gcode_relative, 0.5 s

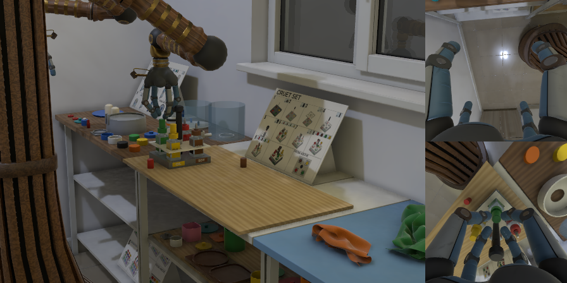R 454 88 194, 0 0 -100, 100 1 0, 36, tips 0 -28 178, 28 0 178, 0 28 178, -28 0 178. L 111 655 309, 0 0 -100, 66 -75 0, 195, tips 0 110 179, 110 0 179, 0 -110 179, -110 0 179. Base. Camera -548 -2062 698, 48 84 -25, 87 -49 0

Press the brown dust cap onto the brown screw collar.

T1 G91 G1 X30.0 Y-33.9 Z65.9 A0.0 B-0.1 C7.3 S36.8
